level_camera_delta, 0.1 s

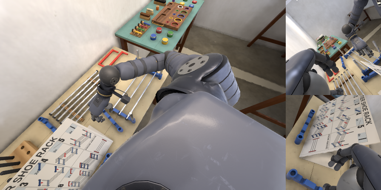R -180 496 145, 0 100 0, -69 0 -72, 36, tips 15 21 124, 24 72 126, 6 72 125, -10 40 66, -22 40 60. L -504 254 -15, 30 91 30, -64 42 -64, 32, tips 15 -23 124, 23 -70 125, 6 -70 126, -10 -40 66, -21 -39 59. Base. Head -50 63. Camera 685, 0 89 45, 100 0 0

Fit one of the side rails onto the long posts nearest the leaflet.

R484559512500500500501t499500500m500500500r500500500l501500500 L500500500500500500501t500500500m500500500r500500500l500500500 B500500500
